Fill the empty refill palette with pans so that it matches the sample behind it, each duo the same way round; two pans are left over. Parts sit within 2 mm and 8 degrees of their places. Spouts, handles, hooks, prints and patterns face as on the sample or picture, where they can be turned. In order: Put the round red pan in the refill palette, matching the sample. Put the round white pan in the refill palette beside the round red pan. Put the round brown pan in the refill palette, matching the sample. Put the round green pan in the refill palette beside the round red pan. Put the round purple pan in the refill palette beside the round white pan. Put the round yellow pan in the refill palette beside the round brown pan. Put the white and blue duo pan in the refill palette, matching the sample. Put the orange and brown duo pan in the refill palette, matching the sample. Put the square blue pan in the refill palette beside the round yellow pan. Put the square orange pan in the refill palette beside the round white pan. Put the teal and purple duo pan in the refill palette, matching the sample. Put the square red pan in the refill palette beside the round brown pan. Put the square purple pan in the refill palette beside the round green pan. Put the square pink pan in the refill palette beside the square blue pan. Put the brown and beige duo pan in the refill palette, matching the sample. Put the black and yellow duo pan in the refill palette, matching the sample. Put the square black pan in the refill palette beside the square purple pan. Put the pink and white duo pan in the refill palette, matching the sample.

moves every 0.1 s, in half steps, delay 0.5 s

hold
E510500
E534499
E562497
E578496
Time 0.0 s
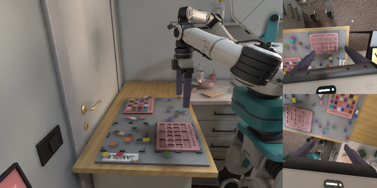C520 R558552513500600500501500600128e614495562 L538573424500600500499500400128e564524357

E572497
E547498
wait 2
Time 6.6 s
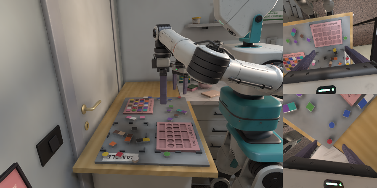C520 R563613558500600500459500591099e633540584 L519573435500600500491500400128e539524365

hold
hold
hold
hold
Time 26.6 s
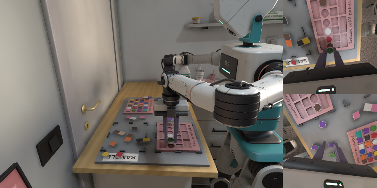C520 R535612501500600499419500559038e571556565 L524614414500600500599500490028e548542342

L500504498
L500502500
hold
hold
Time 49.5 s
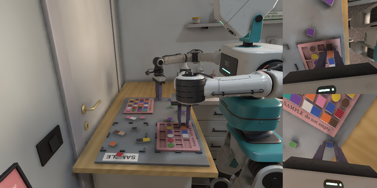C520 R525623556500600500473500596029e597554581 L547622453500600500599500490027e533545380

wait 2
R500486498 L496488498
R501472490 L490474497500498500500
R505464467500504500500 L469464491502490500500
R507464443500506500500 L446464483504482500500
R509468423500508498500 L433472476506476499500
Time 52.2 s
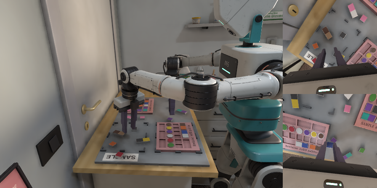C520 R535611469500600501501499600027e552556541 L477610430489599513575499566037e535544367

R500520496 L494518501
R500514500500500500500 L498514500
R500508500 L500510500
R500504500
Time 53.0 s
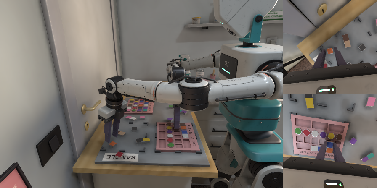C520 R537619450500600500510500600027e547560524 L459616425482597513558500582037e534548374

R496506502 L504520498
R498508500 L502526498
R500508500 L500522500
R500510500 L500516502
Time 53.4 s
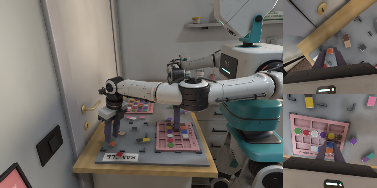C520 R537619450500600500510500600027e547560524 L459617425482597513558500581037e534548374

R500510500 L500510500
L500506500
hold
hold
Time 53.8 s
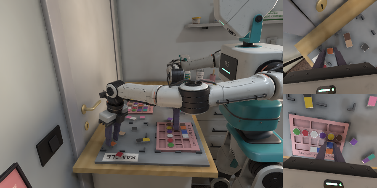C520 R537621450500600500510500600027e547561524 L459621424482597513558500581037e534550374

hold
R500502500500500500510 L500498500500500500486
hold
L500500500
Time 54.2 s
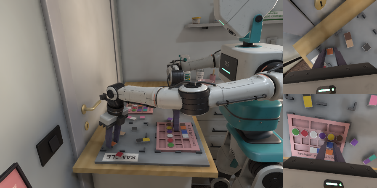C520 R537622450500600500510500600027e548562524 L460623424482597513558500581037e534551374

hold
hold
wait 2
L500502498500500500495
hold
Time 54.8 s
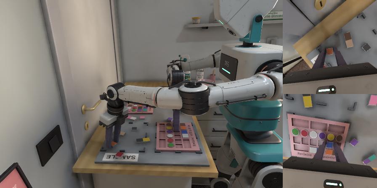C520 R537622450500600500510500600037e548562524 L460623425482597513558500581029e534551374

hold
R502488502 L502488500
R503472508500502500500 L508472501
R508462523500510500500 L529458505500494500500
R514464541500518500500 L553458507500486500500
R519472554500522500500 L575464507500482500500
R520480558500522500500 L593474509502484498500e517474446
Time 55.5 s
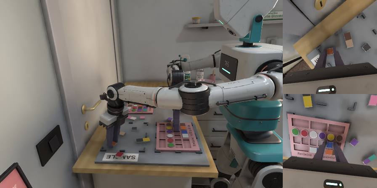C520 R537622450500600500510500600037e548562524 L460623424482597513558500581027e534551374

R520486560502522500500e520482558 L601482510500484498500
R522490562502522500500e522464560 L601488510500484498500
R522492562500522498500e528472562 L601494510500482496500
R522494562500522498500 L601496510500482496500
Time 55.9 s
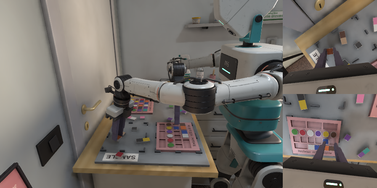C520 R539614457500600500519500598037e548559529 L468614425480597512552501585027e535547367

R522496562500522500500 L604498512500484498500
R522498562502522500500 L603500510500484498500
R522500562502522498500 L601502510500484498500
R520502562500522498500 L600506512500482498500
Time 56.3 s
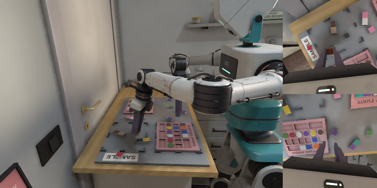C520 R544611470499600500536500593037e553555542 L490610428478597509541500591027e539542356

R520506562500522500500 L594512513500482498500e492496517
R520510558502522500500 L583518510500484498500e490500521
R517516547502520500500 L559522504500484498500e490510521
R511520533500518500500 L534528503500484498500e491512515
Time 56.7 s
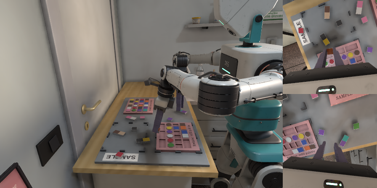C520 R549610486500600500553500585037e564553559 L515610430477597506527500596027e542541352

R506522516 L514528503500490498500
R502520504 L504522502
R500514500 L500514500
R500510500 L500508500
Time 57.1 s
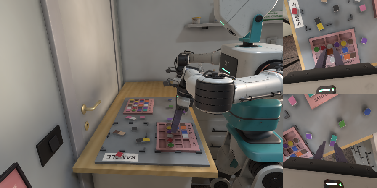C520 R554613498500600500566500575037e576554570 L533613432477597503514500599027e540541355

L498502500
hold
hold
hold
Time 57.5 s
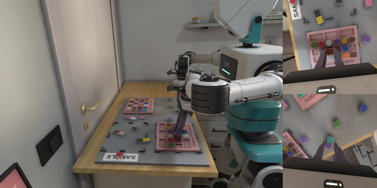C520 R554616500500600500570500572037e579556572 L535618432478597502510500600027e539543357

R500510500500502500500 L496504500
R502520498 L494506499
R502524498 L496508498
R500522500 L500510500
R500516500 L502512500
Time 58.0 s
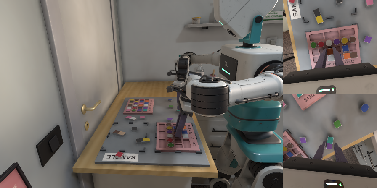C520 R554617500500600500569500572037e579556571 L535619432478597502510500600027e539544357

R498510500 L500514500
hold
hold
hold
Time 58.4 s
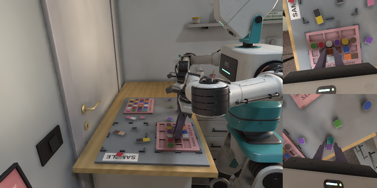C520 R555621500500600500570500571037e579558571 L534620432478597502510500600027e539544357

L500500500
hold
hold
hold
R500500500500500500486 L500500500500500500510
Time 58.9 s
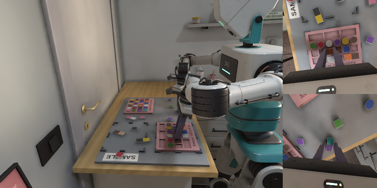C520 R555623500500600500570500571037e579559571 L534621432478598502510500600027e539545357

hold
hold
hold
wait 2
R500500500500500500495
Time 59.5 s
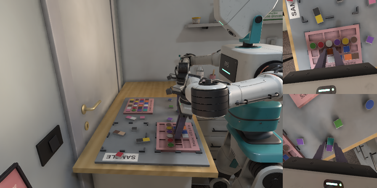C520 R554623500500600500570500571037e579559571 L534621432478597502510500600027e539545357

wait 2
R500486498 L496488500
R499472492500498500500 L492476497500498500500
R497462470500490498500 L475468488500490498500
R493460448502480498500 L456464480500482498500
R489468433502464500500 L445472475502472496500
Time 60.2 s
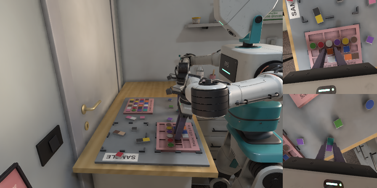C520 R554623500500600500570500571027e579559571 L534621432478597502510500600037e539545357

R488478423500450500500 L441480474501466494500
R488484419498438500500 L439486472499464494500
R488488419498430500500 L439488472501464494500
R488490419500428500500 L439490474501466494500
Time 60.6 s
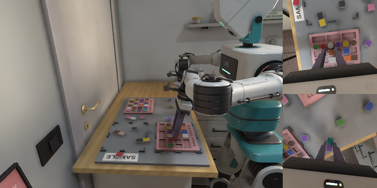C520 R554617496500600500566500575027e576557569 L530616431478598501505500600037e540543356

R488492419500428500500 L439494472501466494500
R488496419498428500500e463486425 L439496474502464496500
R488496419498428500500e469488425 L437496474504464496500e497496506
R488496419498428500500e474494422 L437496476504466496500
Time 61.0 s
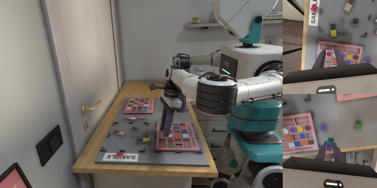C520 R551612479500600500530500595027e560556554 L517611425483599497479500598037e541541353

R488500419498428500500 L437498474504466496500
R488502419498426500500 L439502474504464496500
R488502417498426502500 L437502474504464498500
R488504417498428502500 L439502476504466498500
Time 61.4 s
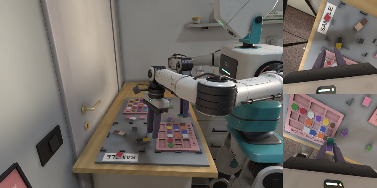C520 R549611460501600501475499597027e550554537 L503610419490599495454500589037e541542353

R488506419498428500500 L439504476504466498500
R488510421498436500500 L437508476504464498500
R491516425498448502500 L439510476506466497500
R493522444498464502500 L452516483504472500500
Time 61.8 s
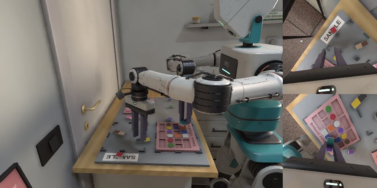C520 R546610442501600501427500569027e545553519 L489610413495600496431500573037e539541356

R495526466500478500500 L469522489502480502500
R499526486498488500500 L483524496500490502500
R500520496 L494520497
R498514500 L498514500500500500500
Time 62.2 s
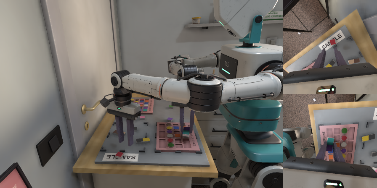C520 R544612424501600500403501525027e545552501 L476611407500600498414501552037e537543363

R500508500 L500508500
R500504500 L500504500
hold
L500500500
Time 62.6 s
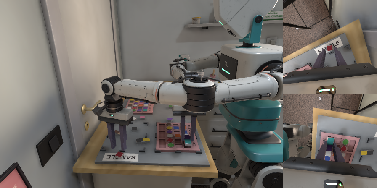C520 R543618418500600500400500509027e546554493 L470616405500600500409500540037e535546368

hold
L500502500
R502502500 L500510500
R502506502500502500500 L500518500
R500508500 L500522500
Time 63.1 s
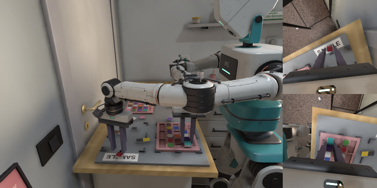C520 R543619418500600500400500510027e546555493 L470617405500600500409500540037e535547368

R500510500 L500520500
R500510500 L500516500
R500510500 L500510500
hold
hold
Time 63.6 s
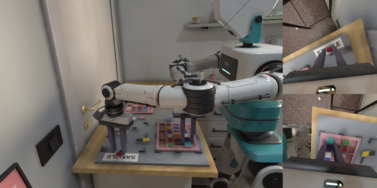C520 R543620418500600500401500511027e546556493 L470621405500600500409500540037e535548368

hold
R500504500500500500510 L500500500500500500486
hold
hold
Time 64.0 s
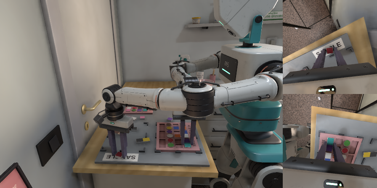C520 R543622418500600500401500511027e546557493 L470623405500600500409500540037e535550368

hold
hold
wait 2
L500500500500500500495
hold
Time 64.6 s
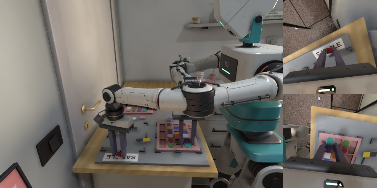C520 R543622418500600500401500511037e546557493 L470623405500600500409500541027e535550368

hold
R502488502 L502486502
R503472506e496478502 L507472505500502500500
R498458524 L524462518500510500500
R496452547 L543462532500520500500
R493454575 L557466545500528500500
R493460595 L565476550500532498500
R492470605 L567484552500534498500
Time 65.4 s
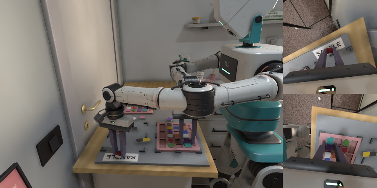C520 R543619418500600500401500511037e546555494 L471620406500600500409500541027e535548367

R493478609 L567488552500536498500
R493482611 L568492554500536498500
R493486611 L568494554502536498500
R493488611e534492599 L568494554502536498500
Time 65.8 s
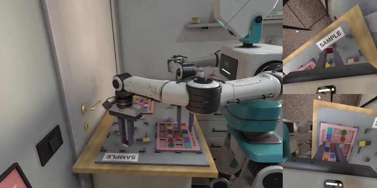C520 R542610431500600499401500511037e544551503 L480613413499600500417499556027e537545363

R493490611e542490596 L568496554500534500500
R493492609502498500500 L568498554500534500500e494490521
R493492609 L568498554500536498500
R493492611 L567500552500536498500
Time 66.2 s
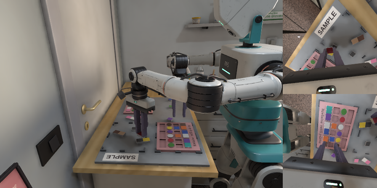C520 R540605455500600499401500511037e547550526 L495611425499600500435500576027e537544362

R493496611 L570504554500534498500
R493496611 L568504554502534500500
R493496609 L568506554502536500500
R492496599 L565510552500536500500
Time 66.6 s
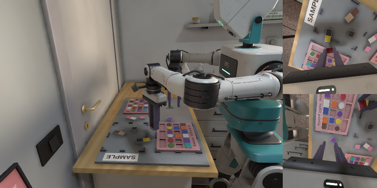C520 R539603479499600499400500510037e556549549 L510610437499600500458500591027e536543365

R492498585 L561514550500534498500
R494500567 L546520536500528498500
R496500547502500500500 L528526521500520500500
R498498524 L513526509
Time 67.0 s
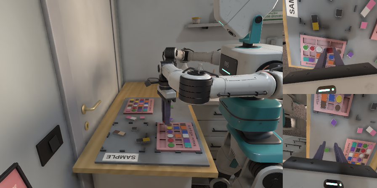C520 R537602504500600499400500510037e571549567 L525611448499600500484500599027e534542373

L504522502
L500514500
L498508498
L498504498
